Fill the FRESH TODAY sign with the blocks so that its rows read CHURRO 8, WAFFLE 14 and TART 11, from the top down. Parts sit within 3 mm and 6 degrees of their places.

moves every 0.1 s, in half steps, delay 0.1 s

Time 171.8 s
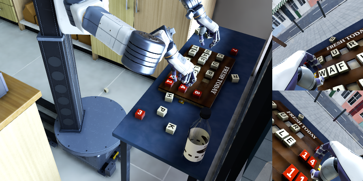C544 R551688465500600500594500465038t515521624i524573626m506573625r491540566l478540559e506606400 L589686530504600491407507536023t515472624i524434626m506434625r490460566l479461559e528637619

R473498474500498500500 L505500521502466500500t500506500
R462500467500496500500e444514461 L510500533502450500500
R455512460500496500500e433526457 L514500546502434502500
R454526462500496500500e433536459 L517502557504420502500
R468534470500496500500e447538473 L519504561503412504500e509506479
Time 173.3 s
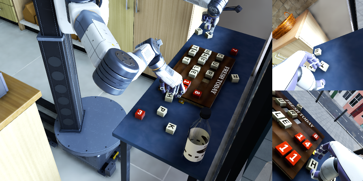C544 R539695455500600500595500469038t515521624i524573626m506573625r491540566l478540559e488614390 L602689569501600500496500400038t515479624i524427626m506427625r490460566l479461559e534642595

L516528546500436500500
L510526530498456500500
L506518519500474500500
L501510508500490500500
L500504504500496500500
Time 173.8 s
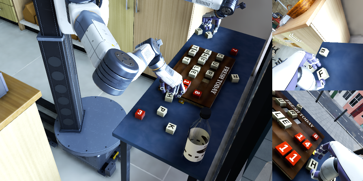C544 R539695455500600500595500469038t515521624i524573626m506573625r491540566l478540559e488615390 L604695577500600500537500407038t515479624i524427626m506427625r490460566l479461559e537638583

hold
hold
hold
L500502500
L498506500500502500500
L496512500
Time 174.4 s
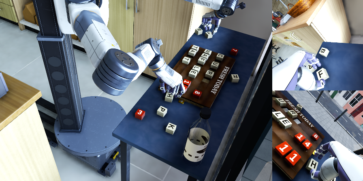C544 R539695455500600500595500469038t515521624i524573626m506573625r491540566l478540559e488615390 L604695577500600500538500407038t515479624i524427626m506427625r490460566l479461559e537638583

L496514500
L498512500
L500512500
L500512500
L500512500
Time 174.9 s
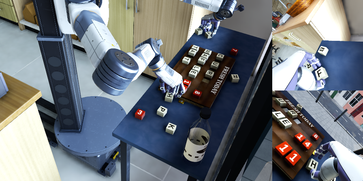C544 R539695455500600500595500469038t515521624i524573626m506573625r491540566l478540559e488615390 L604698577500600500537500407038t515479624i524427626m506427625r490460566l479461559e536639583

L500510500
hold
hold
L500500500
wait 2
Lt500495500i500505500m500504500
hold
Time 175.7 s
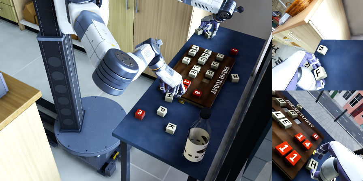C544 R539695455500600500595500469038t515521624i524573626m506573625r491540566l478540559e488615390 L604700577500600500537500407037t515479624i524427626m506427625r490460566l479461559e536640582

Lt500495500i500506500m500504500
Lt500496500i500504500m500504500
Li500502500m500501500
Lt501490497i499505498m500504498r500500498l500500498
Lt502483495i499509497m500507497r500500497
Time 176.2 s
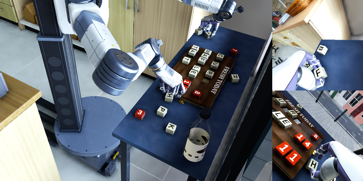C544 R539695455500600500595500469038t515521624i524573626m506573625r491540566l478540559e488615390 L604700577500600500537500407028t515475625i524432626m506431625r490460566l479461559e536640582

Lt502483495r500500497l501500497
L500494500t502483495i499509498m500507498r500500497
L500480500r500500497l501499498
L500460498500502500500r500500497l500500498
L499444496500504500500i499510497r500500497l500500498e506476529
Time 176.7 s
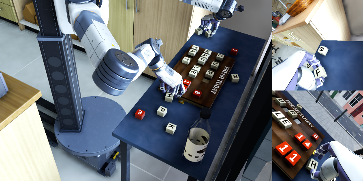C544 R539695455500600500595500469038t515521624i524573626m506573625r491540566l478540559e488615390 L604697577500600500537500407025t515473624i524432625m506432625r490460561l479460555e536640582

L496440483500516498500e511462542
L490448468502532498500r500499497l500499498e506462549
L481468445502554498500e502476547
L473486426504572499500e496482544
L467498411504586499500r500499499l500499499e497482538
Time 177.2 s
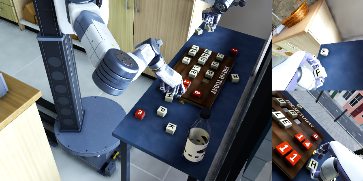C544 R539695455500600500595500469038t515521624i524573626m506573625r491540566l478540559e488615390 L601686569502600501510501401025t515473624i524433625m506432625r490459557l479460552e538633592

L466500405502594498500e498484530
L464500403500596496500e497488528
L464498401501596494500r499499499l500499499e497486524
L464500401499596494500
L466500403499596496500
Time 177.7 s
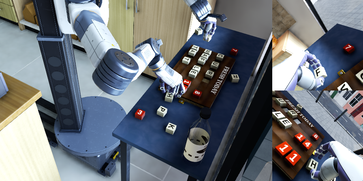C544 R539695455500600500595500469038t515521624i524573626m506573625r491540566l478540559e488615390 L592686546507600501435505424025t515473624i524433625m506432625r490458556l478458551e537629600

L468500403499596496500
L468500405497596496500
L468502405495596495500
L468504405495596495500
L471508412494590497500e500496504
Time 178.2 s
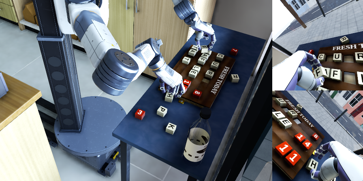C544 R539695455500600500595500469038t515521624i524573626m506573625r491540566l478540559e488615390 L583686521508599493400508497025t515473624i524433625m506432625r490458556l478458551e536628605

L474510420494580497500e502492498
L483508439494560497500
L489506460496538500500
L498504482496518500500
L501502494498506500500
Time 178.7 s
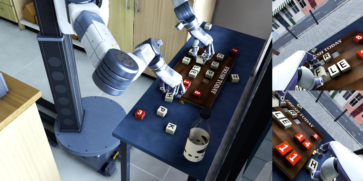C544 R539695455500600500595500469038t515521624i524573626m506573625r491540566l478540559e488615390 L578688506504599487413510549025t515473624i524433625m506432625r490458556l478458551e536627604

hold
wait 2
R500502500 L500504500
R500504500 L500510500500498502500
R500506500 L500514500
R500506500 L500512500500498502500
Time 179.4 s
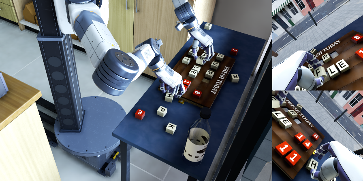C544 R539695455500600500595500469038t515521624i524573626m506573625r491540566l478540559e488615390 L578689505504599487414510550025t515473624i524433625m506432625r490458556l478458551e536628604

R500506498 L498512500
R500506498 L498512500500498500500
R500506500 L498512502500498500500
R500506500 L500512502
R500508500 L500514502500498502500
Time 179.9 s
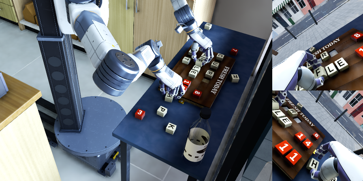C544 R539697454500600500595500469038t515521624i524573626m506573625r491540566l478540559e489615390 L577692505503599486413509548025t515473624i524433625m506432625r490458556l478458551e536630604

R500510500 L500512500
R500510500 L500508502
R500508500 L499504506
R500506500 L499504506508500501500
R500506500 L500504498518500504500
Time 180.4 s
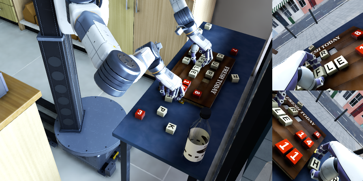C544 R539699454500600500595500469038t515521624i524573626m506573625r491540566l478540559e489616390 L577695506502599486412509547025t515473624i524433625m506432625r490458556l478458551e535632604

R500506500 L501508494522500505500
L501510492518500504500
R500502500 L501508494512500503500
hold
L500500500
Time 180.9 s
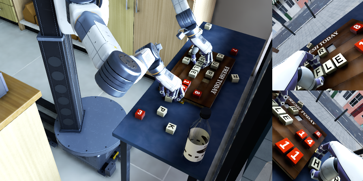C544 R539700454500600500595500469038t515521624i524573626m506573625r491540566l478540559e490617390 L577697505499600500412500548025t515472624i524432625m506432625r490458556l478458551e538629597

hold
hold
Rt500505500i500494500m500495500 Lt501492498i499505499m500504499
Lt499500500i500501500m500501500
Ri500494500m500495500 Lt500502500i500498500m500498500
Rt500504500m500496500 Lt500504500i500496500m500496500
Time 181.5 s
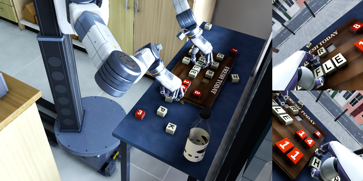C544 R539700454500600500595500469030t515525624i524568626m506569625r491540566l478540559e490617390 L578697505499600500412499548028t515474624i524432625m507431625r490458556l478458551e538629597

Rt500506499i500496499m500497499r500500499
Rt501513497i499493498m500495498r500500497l500500498 Lr500500501l500500501
Rt502518495i499490497m500493497l501500497 Lt500502500i500498500r500500503l501502503
Rt501516495i499492497r500500497 Lr500501504l501502506
R500492500t501516496i499490498m500492498r500500497l501501498 L500494500t500502501m500499500r500502507l500501503e502490500
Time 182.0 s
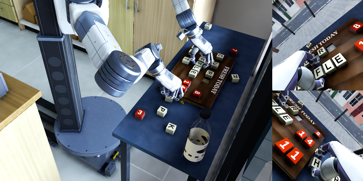C544 R539700454500600500595500469026t515526624i524567626m506567625r491540564l479540557e490617390 L577697505499600500412499548035t515478624i524427625m507427625r490458558l478459553e538629597

R500478500l500500498 L500484500r500501505l501502503e502486502
R500460502t502516496r500500497l500500498 L502470500i499500500r500500505l501502503e504478502
R503446504 L501460504500502500500r500500502
R512442514498500500500t502513497i499493498m499494498r499500497l500501498 L502456516500504500500r500500502
R527450528498502500500t501511497m499495498l500501498 L505462537500508500500l500499501
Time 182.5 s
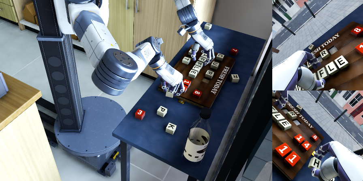C544 R539691455500600500595500469026t515526624i524566626m507567625r491540560l479540554e488614389 L578690506499600500413499549038t515479625i523427625m507426625r490460565l479462558e538625597

R547466546496504500500t501510498i499494498m499496498r500501498l500501498e578478540 L511476560500512500500e494486533
R567484563496506500500t501509498l500501498 L516490585500516500500e476480580
R579496576494508497500t501510498i499495499m500497499r500501499 L516498601498520500500e466484593
R581502581494508497500t501512497i499494498m500496499r499501499 L517500609498522500500e460482594
R580500583494508497500t502514497i499493498m500495499r499501499 L517500609500522500500e459484582
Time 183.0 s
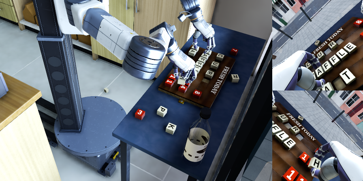C544 R554686468501600497593498464027t515525624i524566626m506567625r490541557l478542551e506610400 L581686524500600500420500559038t515479625i523427625m507426625r490460566l478461559e534620613

R583498581496508498500r500502499 L519500609500522500500e456484577
R585500581496508498500m500495498 L519500607500522500500e455490569
R585500581494508497500 L519500609500524500500e454490565
R584500583494508497500 L517502609500524500500
R581502581494508497500t501512497 L517502607500522500500
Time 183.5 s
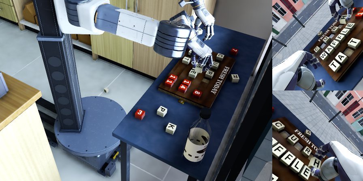C544 R575686488502600492591495458026t516526624i524566625m506567625r490543556l478542551e528611424 L586686551500600500433500574038t515479625i523427625m507426625r490460566l478461559e523617632

R585502581496508498500 L517508607500522500500
R583506581494508497500 L517520607500524500500
R577508576496508498500 L516530601500522500500
R566510567497508496500 L513534588500520500500
R553510547 L510530566500514500500e489518507
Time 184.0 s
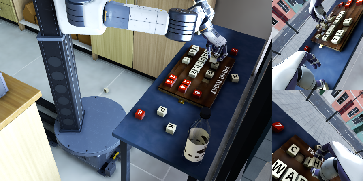C544 R595687508502599488587492452026t516526624i524566625m506567625r490543556l478542551e538615451 L590690577500600500447500585038t515479625i523427625m507426625r490460566l478461559e514621642

R533510528498502498500 L505524541500510500500
R518506514 L503514521
hold
L502502502
L500500500
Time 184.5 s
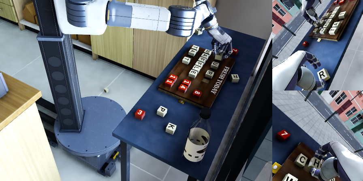C544 R601689514503599487586491450026t516526624i524566625m506567625r490543556l478542551e540617463 L591695585500600500453500588038t515479625i523427625m507426625r490460566l478461559e512625643

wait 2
R500504498500502500500 L500502500
R500508498 L500504500
R500512500498502500500 L500506500
R500514500 L500506500
R500514500500502500500 L500506500
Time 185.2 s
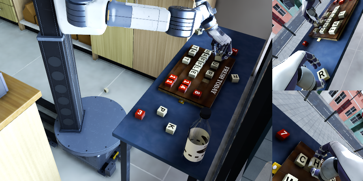C544 R601690513503599486586490450026t516526624i524566625m506567625r490543556l478542551e539618463 L591695585500600500453500588038t515479625i523427625m507426625r490460566l478461559e512625643

R500512500500502500500 L500506500502502500500
R500512500 L500506500
R498512500 L500508500
R500512500500502500500 L500510500
R500512502 L500512500
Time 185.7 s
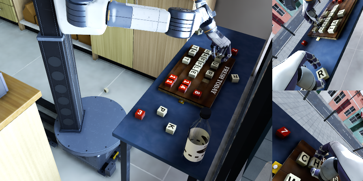C544 R601693513503599486585490449026t516526624i524566625m506567625r490543556l478542551e539620464 L591697585499600501453499588038t515479625i523427625m507426625r490460566l478461559e513626642

R500508504 L500512500
R497504506 L500510500
R500502504510500501500 L500506500
R500506498518500504500t501513497 L500506500
R501508490520500504500
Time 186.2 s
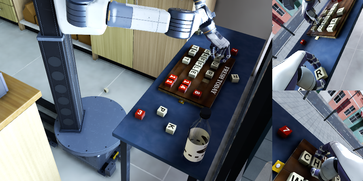C544 R601695514503599488585491448026t515526624i524566625m506567625r490543556l478542551e539621465 L591699585499600501453499588038t515479625i523427625m507426625r490460566l478461559e513627642

R501510490516500504500 L500504500
R503508494510500503500
hold
L500500500
hold
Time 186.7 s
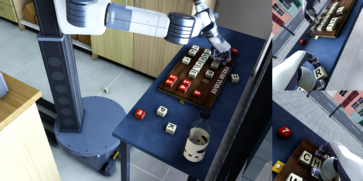C544 R601697513500600499585500447026t515526624i524566625m506567625r490543556l478542551e539622459 L591700586499600501453499588038t515479625i523427625m507426625r490460566l478461559e513627642

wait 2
Rt501510498i499495499m500496499 Lt500494500i500504500m500504500
Rt500504500i500498500m500499500 Li500505500m500505500
Rt500499500i500501500m500501500 Lt500494500i500505500m500505500
Rt500497500i500503500m500503500 Li500505500m500505500
Rt500495500i500505500m500505500 Lt501493498i500502499m500502499r500500499
Rt500495500i500506500m500505500r500498503l500499501 Lt501486496i499505498m499505498r500500497l500500498
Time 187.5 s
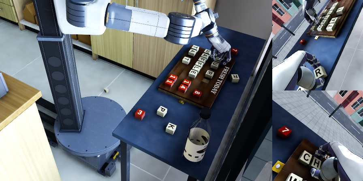C544 R601697513500600499585500447030t515524625i524568626m507569625r490543556l478542551e539622459 L591700585499600501453499588028t515475625i523432626m507431625r490460566l478461559e513627642

Ri500506500m500503500r500498506l501498505 Lt502482494i499506498m499506497l501500497
Rt500497500r500498506l500498504 Lt501483495i499508498m499508497r500500497
R500500500t500499500i499503500r500500503l501498504 L500498500t501483495i499510498r500500497l501499498
R500492500r500500502l501498503 L500486500m500509497r500500497l501499498
R500482498r500500502 L500472500r500500497l500500498
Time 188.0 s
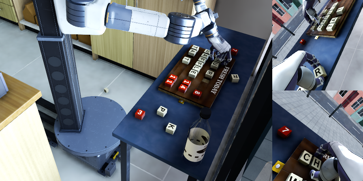C544 R601697513500600499585500447040t515519624i524575626m507573625r490540562l478539555e539623459 L591700585499600501453499588025t515472624i523431625m506431625r490460562l479460556e513627642

R500468496502502498500t500501500i500499500l500500502 L499452496r500500497l500500498
R503460494502506498500i501498500r500500502 L497440492498498500500
R508462483504520499500r500500502 L491442473498492500500i499509498m500508497r500499497l500499498e497464510
R518470468504536497500t500501500l500501501 L484454454498488500500
R529484449507556493500 L474474422496482501500
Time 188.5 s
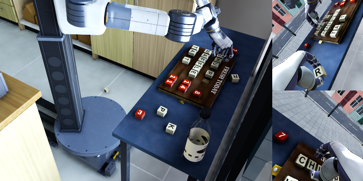C544 R602690512501600500582500443039t515520624i524574626m507573625r490540565l479538558e539619457 L590689583500600500451500587025t515472624i523431625m506432625r490460558l478460553e512622644

R534496436509572489500 L468490401494476501500t501484495r500499499l500499499
R537510428510582485500 L464500389492472501500
R540520424508586483500 L460500382492470501500
R535528432506580485500 L458500382492470501500r500498499
R531528443504568486500 L458502382492470501500
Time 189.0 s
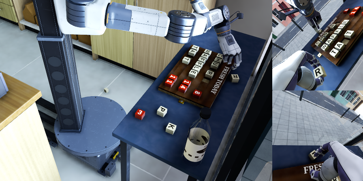C544 R611689496513599504534500406039t515520624i524574626m507573625r490540566l479539559e539622461 L582686560500600495435503576025t515472624i523432625m507432625r490458556l478458551e515617641

R521524460501548490500 L458506382492470501500
R513518477499528494500 L460508382492470499500e544538441
R505508489498512498500 L465510395492472499500e540542439
R502502496 L471510412494476499500e534542440
L479510439496484500500e522534456
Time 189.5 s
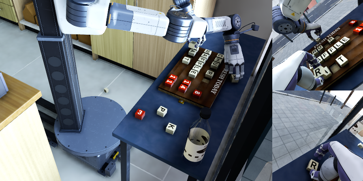C544 R616694487520598499497500400039t515520624i524574626m507573625r490540566l479539559e538627470 L572687531502599489418508557025t515472624i523432625m507432625r490457556l478458551e525624628

L487506462496490498500e512524471
L494504485
hold
hold
hold
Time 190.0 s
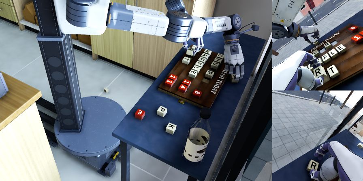C544 R616694487520598499497500400039t515520624i524574626m507573625r490540566l479539559e538627470 L569689521504599486414510550025t515472624i523432625m507432625r490457556l478458551e528629621

L500504500
R500502500 L500508502
R500506500 L500512502500500502500
L500512502
R500506500 L500512500
R500506500 L498512500
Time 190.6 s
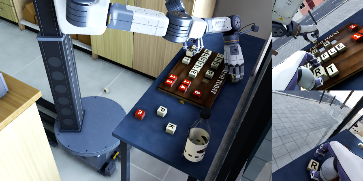C544 R616695487520598499497500400039t515520624i524574626m507573625r490540566l479539559e538628470 L569691522503599486414509550025t515472624i523432625m507432625r490457556l478458551e528630621

R500506502 L498512502498498500500
R500506502502498498500 L500512502
R500506500 L500512502
R500510498500500500500 L500512500
R500512500 L500514500
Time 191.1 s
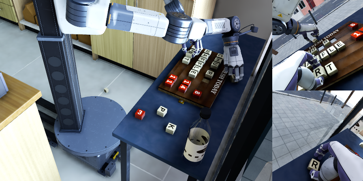C544 R616697487521598500498501400039t515520624i524574626m507573625r490540566l479539559e538629470 L568694522503599485414510549025t515472624i523432625m507432625r490457556l478458551e527633621

R500510502 L500510504
R500508500 L499504508
R500506500 L497502506508500503500
R500508500 L500504498515500506500
R500506500 L501508494519500506500
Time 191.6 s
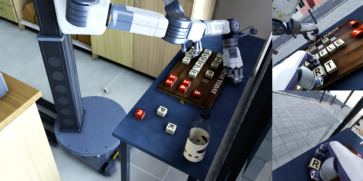C544 R616699487521598500498500400039t515520624i524574626m507573625r490540566l479539559e538630471 L568696523502599488414508550025t515472624i523431625m507431625r490457556l478458551e527633622

L501510494518500504500e522482469
R500502502 L500508496512500503500
L500506498506500501500
hold
L500504500
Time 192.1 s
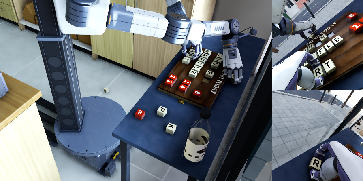C544 R616700487521598500498500400039t515520624i524574626m507573625r490540566l479539559e538631472 L568697522500600499413500550025t515472624i523432625m507431625r490457556l478458551e531630615

hold
L500500500
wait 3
Rt500501500i500498500m500499500 Lt502484496
Rt500505500i500494500m500495500 Lt501492498i500504499m500504499
Lt500501500i500499500m500499500
Rt500505500i500494500m500495500 Lt500502500i500497500m500498500
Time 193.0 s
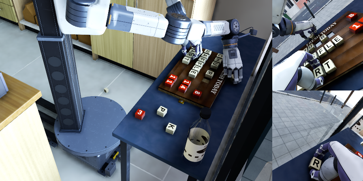C544 R616700487521598500498500400035t515522625i524571626m507572625r490540566l479539559e538631472 L568697522499600499413500550026t515472624i523432625m507431625r490457556l478458551e531630615

Rt500501500i500499500m500499500 Lt500504500i500496500m500496500
Rt500508498i499496499m500497499r500500499l500500499 Lt500507500i500494500m500494500r500502502l500501502
Rt501516496i499493498m499494498r500500497l500500497 Lt500508500m500494500r500501504l501502503
Rt502519495i499491498m499492497l501500497 Lt500505500i500496500r500503504l501502506
Rt502516496r500500497 Li500497500r500501505l500500504
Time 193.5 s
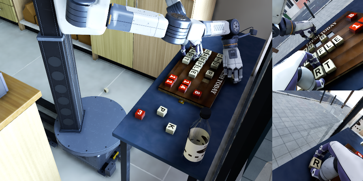C544 R616700487521598500498500400027t515526624i524567625m506568625r490540565l478539558e538631472 L568697522499600499413500550039t514479624i523425625m507425625r490458558l478459553e531630615

R500492500t502517495i499490497m500491497r500500497l501501498 L500496500i500499500l500500503
R500478500t501516495l501501498 L500488500m499500501r500500504l500500502
R498460500500498500500t501515496r500500497l500500498 L500472500i500502500m499501500r500500502
R496444500500496500500i498492498m500493498l500500498 L498458502m500502500r500500502
R488444502502484498500t502515496r500501497l500500498 L486450512r500500502l500500501
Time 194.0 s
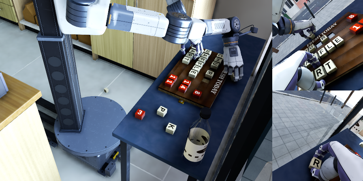C544 R616696487521598500498500400026t515526624i524566625m506567625r491540560l479540554e538628470 L568695522499600499413500550043t514482624i523424625m506423625r490460564l478460558e531629616

R477452507504470497500 L474450527
R460472511506450497500i499492498l500501498 L458454545e478466550
R445486517508434497500r499501498 L446458560502502500500l501501501
R435500520510420497500 L437460569
R431506524510414497500t501514497r499501499l500501499 L430458574
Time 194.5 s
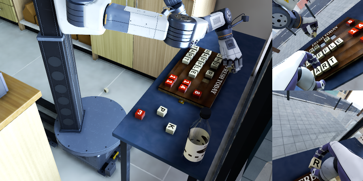C544 R609686489522597510529503404026t515526624i523567625m507567625r490541557l479541551e537620449 L561683530500600499414500550042t514482624i523425625m507425625r490460566l478461559e528622625

R434508524510416499500 L432460574
R443508523510424501500 L439464565502502500500
R458508517510442501500 L455474551
R472508511506464501500t501513497i499493499m499494498r500501500 L472484531
R487506504504482500500 L488494515
